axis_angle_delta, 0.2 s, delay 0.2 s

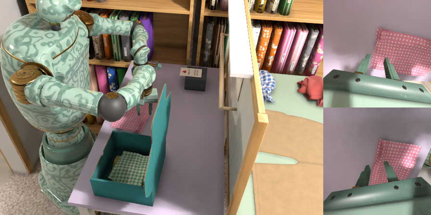R 440 -13 67, -4 1 -100, -96 -28 3, 40. L 390 167 63, 1 -2 -100, -16 -99 2, 40. Base. Camera 669 -945 944, -12 74 -66, 99 16 0

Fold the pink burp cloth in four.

right position: 0.5 2.8 0.2; rotation: 0.01 -0.07 1.00 14.7
left position: -2.6 0.1 -0.1; rotation: -0.45 -0.65 0.61 2.3
base: 0.0 0.0 0.0
